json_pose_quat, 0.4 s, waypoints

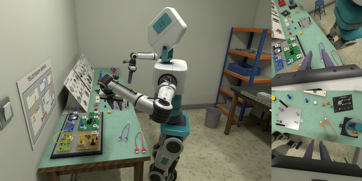R 431 -395 995, 13 7 -99, 43 -90 -1, 24. L 334 304 1072, 0 -57 -82, -100 0 0, 42. Base. Camera 30 1216 1565, 19 -91 -37, -98 -21 2
{"right": {"position": [0.431, -0.395, 0.995], "rotation": [0.021, -0.973, -0.220, -0.071], "gripper": 0.024}, "left": {"position": [0.334, 0.304, 1.072], "rotation": [0.210, 0.674, -0.675, 0.214], "gripper": 0.042}, "base": [0.000, 0.000, 0.000]}

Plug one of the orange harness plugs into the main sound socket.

{"right": {"position": [0.455, -0.417, 0.978], "rotation": [0.003, -1.000, 0.002, 0.020]}, "left": {"rotation": [0.211, 0.674, -0.675, 0.213]}}
